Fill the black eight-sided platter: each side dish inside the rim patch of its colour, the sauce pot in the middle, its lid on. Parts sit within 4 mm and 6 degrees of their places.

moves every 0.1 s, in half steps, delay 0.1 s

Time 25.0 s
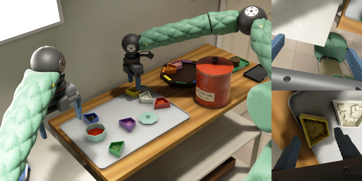C535 R487733596501600501549500413061e611650580 L437670450500600500575500566110e419664336

R502528501
R502528501
R503522499e480516500
R503518499e483512499
R503508499
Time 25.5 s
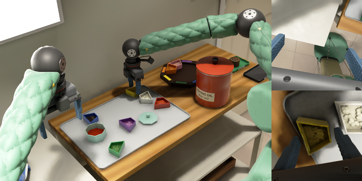C535 R487740596500600499548499412061e610653581 L437670451500600500575500566110e419664336

R503504499
hold
R504500502500500500481
hold
hold
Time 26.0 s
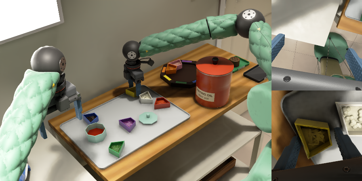C535 R487742596500600500548499412060e609654581 L438670450500600500575500566110e419664336

R503496499
hold
R503496499500500500493
R503496499500500500504
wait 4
R503488499
R503476499
R503464499
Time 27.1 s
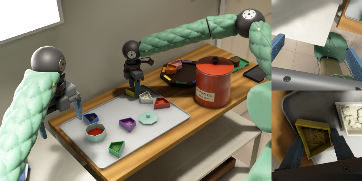C535 R487741595501600500548499412048e609653581 L437670450500600500575500566110e419664336

R506454502499498502500
R516450509499488502500
R532450518500474500500
R554458531500452500500e534502508
R571466543500436500500e549512512
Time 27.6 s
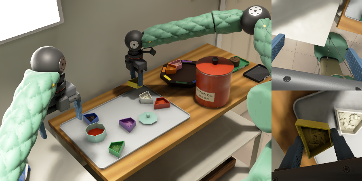C535 R491729598500600500560500420048e614650581 L438670450500600500575500566110e419664336

R581478551500426500500e559522514
R583490550500424500500e557528515
R584496553500422500500e557530513
R583500550500422500500e554532512
R584506553500420500500e554534510
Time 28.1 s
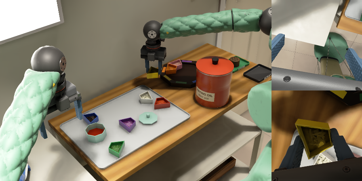C535 R513726612500600500597500477048e634654584 L438670450500600500575500566110e419664336

R580508551500422500500
R578514548501426498500
R569514542501436498500
R550512530500454500500
R532506518500470500500
